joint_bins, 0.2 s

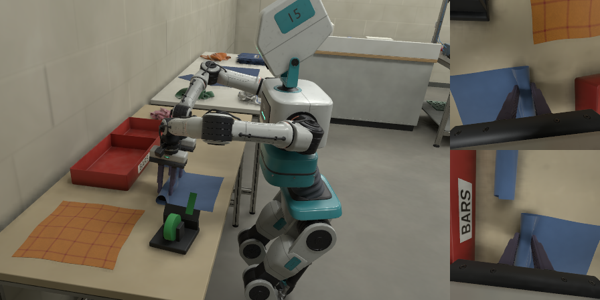R joints 103 15 -113 92 97 -70 -4, 478 -41 28, 10 -2 -100, -97 20 -10, 31. L joints 104 23 -115 91 98 -67 -37, 506 96 28, 10 -2 -99, 97 -21 10, 31. Torso joints 293. Base. Camera 386 1333 770, -7 -91 -42, -100 5 5

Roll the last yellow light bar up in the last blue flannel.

137 127 120 151 102 137 159 56 138 136 118 155 102 148 155 56 127 128 128 128
